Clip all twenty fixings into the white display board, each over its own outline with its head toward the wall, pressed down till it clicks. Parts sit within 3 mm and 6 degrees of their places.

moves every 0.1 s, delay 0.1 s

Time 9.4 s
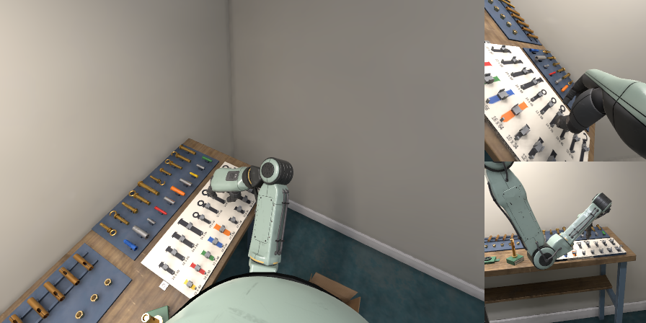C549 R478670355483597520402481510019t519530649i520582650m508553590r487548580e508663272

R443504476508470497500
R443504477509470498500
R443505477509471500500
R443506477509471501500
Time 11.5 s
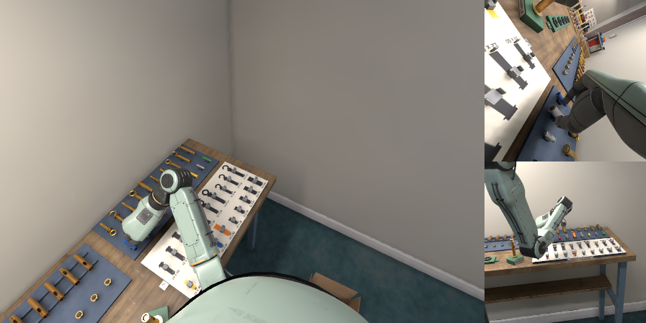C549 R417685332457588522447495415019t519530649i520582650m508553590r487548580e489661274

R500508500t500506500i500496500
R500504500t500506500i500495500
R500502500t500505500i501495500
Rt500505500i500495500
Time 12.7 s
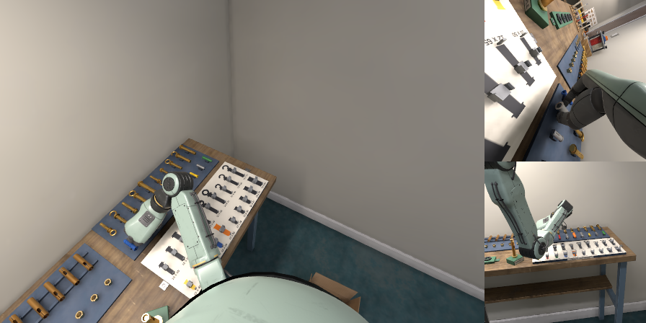C549 R417689332457588522447495416004t519539649i521572650m508552587r487549577e490661274

R511481506500511500500m500500496r500500497
R520478512500521500500t502515495m500500496r500500497
R529480518500529500500m500500496r500501497
R532484520500532500500
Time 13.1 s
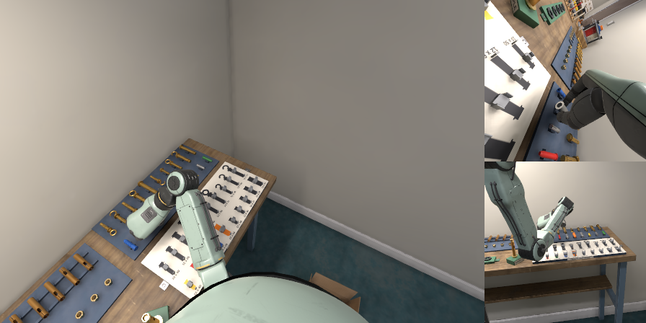C549 R424681337464588531428495431003t519540649i521573650m508552582r487549573e494663269

R531488520501533500500m500500496r500501497
R531491520501533500500
R531493521501533500500m500500497r500501497
R531494522501533500500
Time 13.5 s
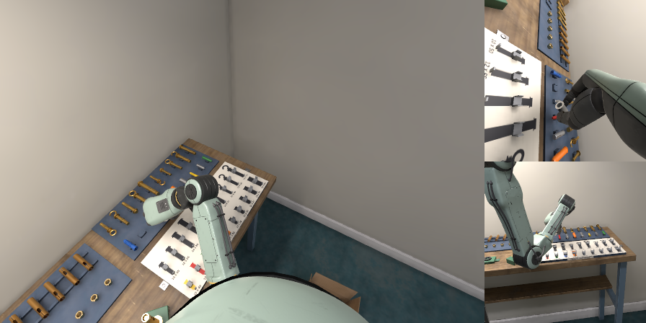C549 R439676346483588545404495474004t520540648i521572650m508552578r487550570e499666260

R531495522501533500500m500501498r500501498
R531496522500533499500
R531497522500533499500
R531498523501533499500
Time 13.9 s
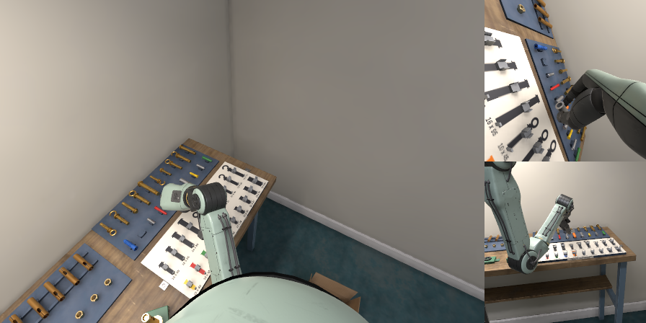C549 R454674356507588547403495524004t520540648i521573650m508553576r487551567e501667255

R531498523501533499500
R531498523501533499500
R531499524501533499500
R531501524501533499500
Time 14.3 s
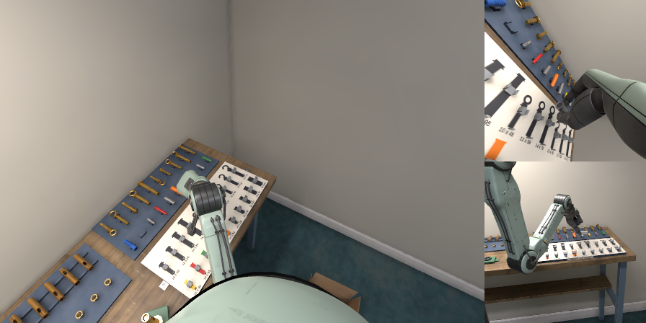C549 R469673366528588538427495568004t520540648i521573650m508553576r487551567e500666257

R531501525501533499500
R532501525500533499500
R532502525500533499500
R532503525500533498500
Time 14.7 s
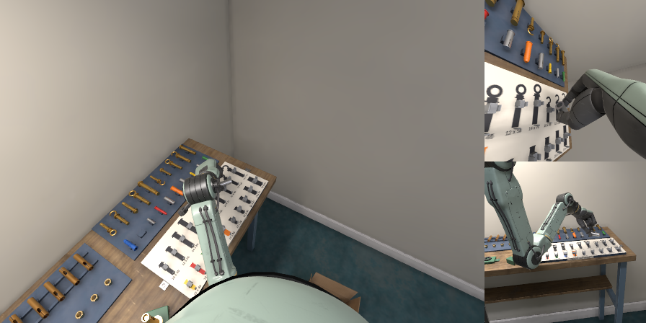C549 R484674376543588519468495595004t520540648i521573650m508553576r487551567e496664267

R532504525500533498500
R533505526500533499500
R533506526500532499500
R531508523500530499500
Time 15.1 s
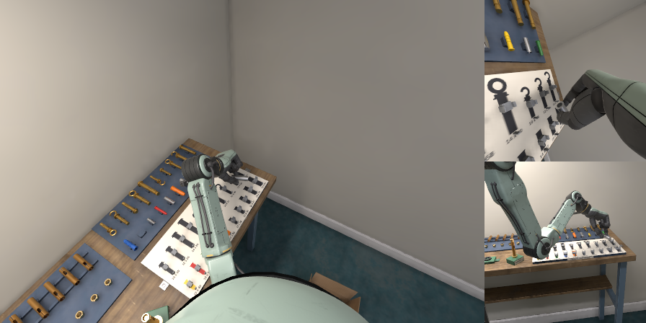C549 R499676385547588496518495598004t520540648i521573650m508553576r487551567e492658284

R527510520500526499500
R520511515500519499500
R512511509500512499500
R505508504500506499500
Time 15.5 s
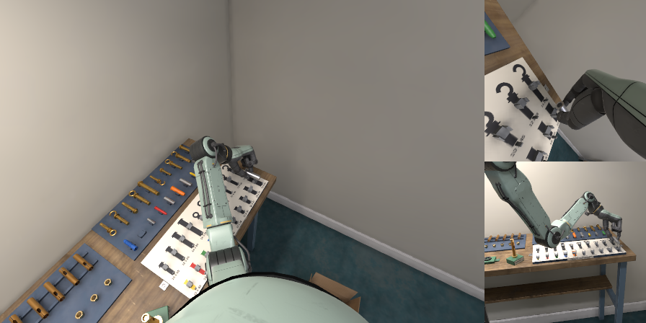C549 R509681392543588479551495586004t520540648i521573650m508553576r487551567e492652295

R501503501
hold
hold
R501506500499497499500
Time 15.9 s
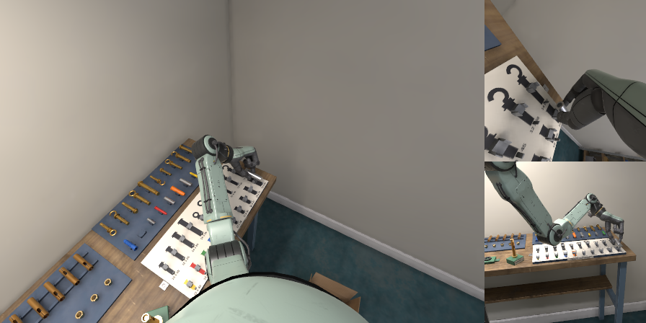C549 R510682393543588478554495584004t520540648i521573650m508553576r487551567e492651296

R501513499499495498500
R501513499t501514496m500501500r500501500
R500509499500499499500
R501505499t501513496i502487496
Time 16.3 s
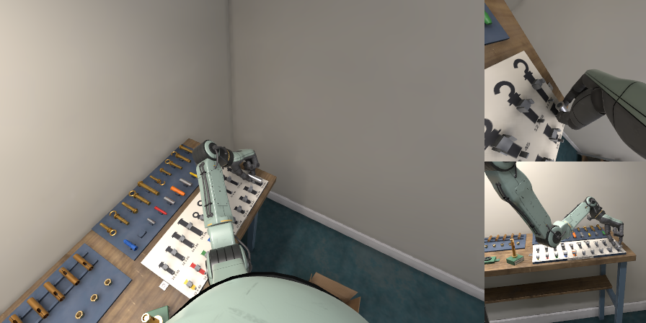C549 R511686393545587479550495587004t519540648i521572650m508554576r486552567e492653294

R501503499t501510497i501490497
Rt501503499i501497499
Rt501500500i500501500
Rt500499500
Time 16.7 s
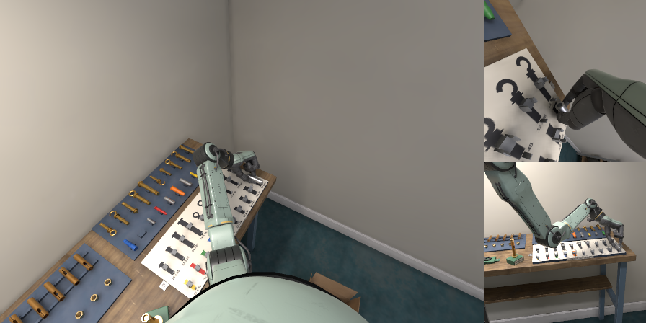C549 R511688392546586479550495587006t519539649i521573650m508554576r486552567e492653294

hold
Rt500499500i500501500
Rt500497500i499503500
Rt500496500i499504500
Rm500499502r500499502
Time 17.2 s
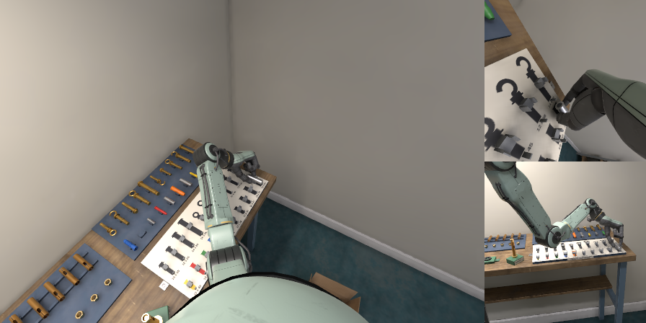C549 R511688392546586479550495587010t519536649i521576650m508554576r486552567e492653294

Ri500501500m500501504r500498506
Rm500500506r500499506
Rm500496507r500499507
Rm500498508r500499506
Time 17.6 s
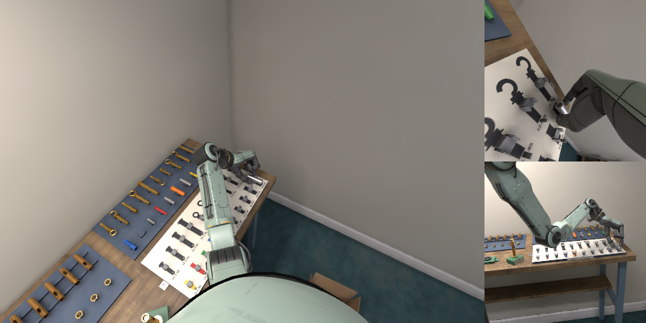C549 R511688392546586479550495587013t519534649i521579650m508554581r487550573e492653294

Rr500498505
Rm500502504r500499503
R500497500500500501500m500501503
R501486500499500505500r500500501
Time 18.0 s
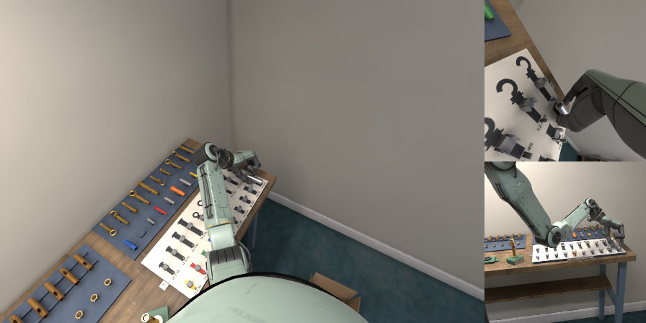C549 R511688392546587479550495587013t519534649i521579650m508553588r487548579e492653294

R502476497498500509500
R504480487498501513500
R506490479498502516500
R504499485498501511500
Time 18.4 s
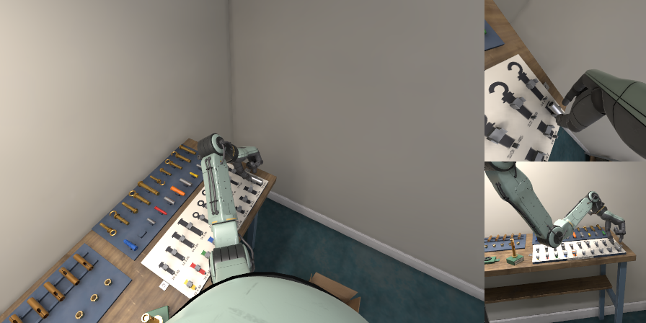C549 R511680388531592477550504586013t519534649i521578650m508553590r487548580e496654293

R502505495
R501509500
R502512500
R503512498i500501500
